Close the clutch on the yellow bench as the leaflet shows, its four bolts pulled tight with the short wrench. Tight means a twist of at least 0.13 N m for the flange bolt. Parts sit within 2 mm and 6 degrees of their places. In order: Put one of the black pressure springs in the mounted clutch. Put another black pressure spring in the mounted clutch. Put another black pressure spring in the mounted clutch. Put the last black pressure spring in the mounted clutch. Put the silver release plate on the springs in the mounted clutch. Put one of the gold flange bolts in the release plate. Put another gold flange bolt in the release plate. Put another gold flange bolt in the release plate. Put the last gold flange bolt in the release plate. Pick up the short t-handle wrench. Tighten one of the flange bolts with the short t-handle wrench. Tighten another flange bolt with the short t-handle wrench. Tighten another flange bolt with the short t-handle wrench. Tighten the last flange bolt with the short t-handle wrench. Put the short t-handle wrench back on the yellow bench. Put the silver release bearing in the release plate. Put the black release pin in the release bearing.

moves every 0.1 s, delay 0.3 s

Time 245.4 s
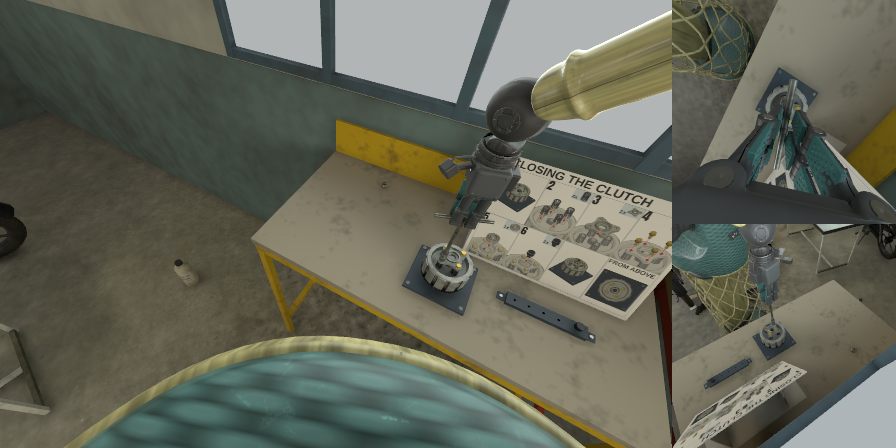C551 R568612343500600500527500596015e623473274

R499485500500469500540e528516492
R501495500500454500522e535525499
R501501501500447500500e536530503
R500501501500446500500e533531504
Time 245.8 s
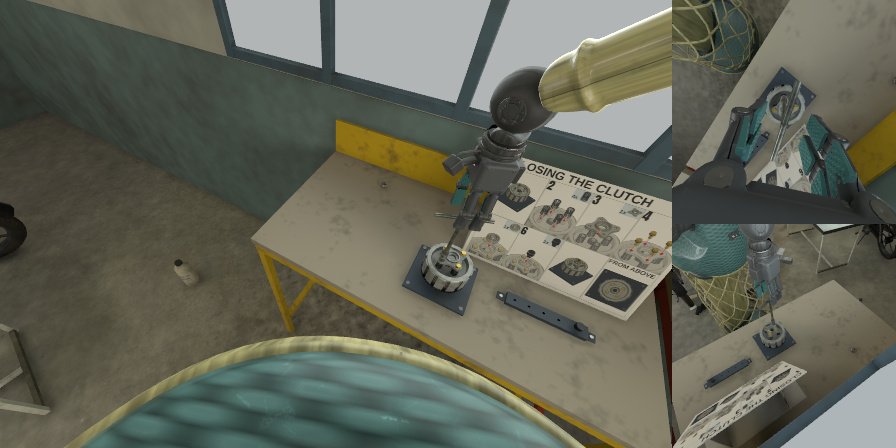C551 R568608343500600500509500600063e626474271

R499500500500445499500e530530503
R499499499500445499500
R500500500500445500500e523527503
R500500500499445500500e522528504
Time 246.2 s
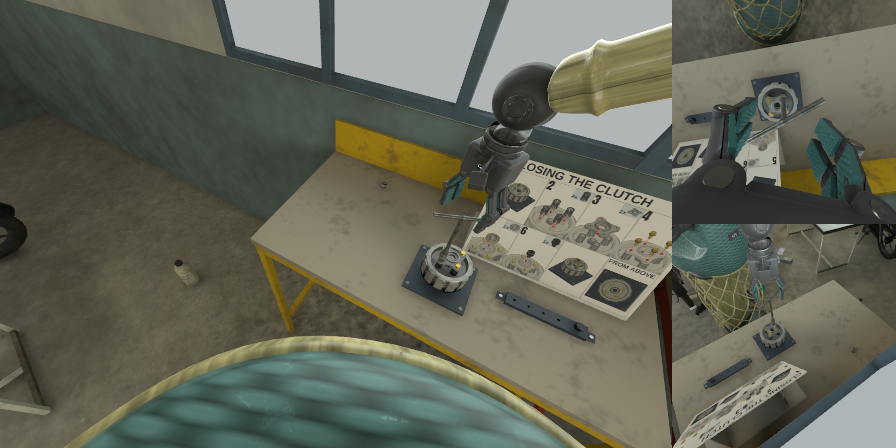C551 R568608343500600500435500576076e641486271

R500501500500446500500
R499500500500447500500e516522503
R499500500500448499500e514522505
R500500500500448499500
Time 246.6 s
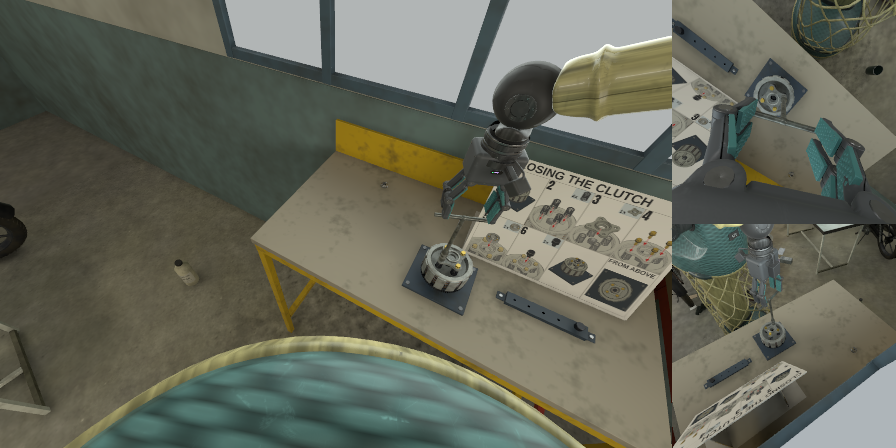C551 R568607343500600500400500503076e651498273

R500500500500447500500e511519503
R499500500500448500500
R500500500500448500500e509518503
R499500500500448499500
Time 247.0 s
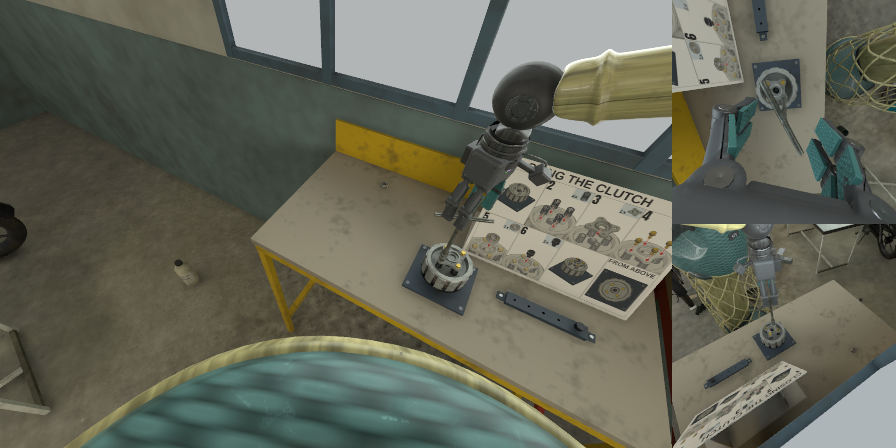C551 R568607343500600500428500431076e657507274

R499500500500447499500e508516503
R499500500500447500500
R500500500499448500500e507516503
R500500500499448499500
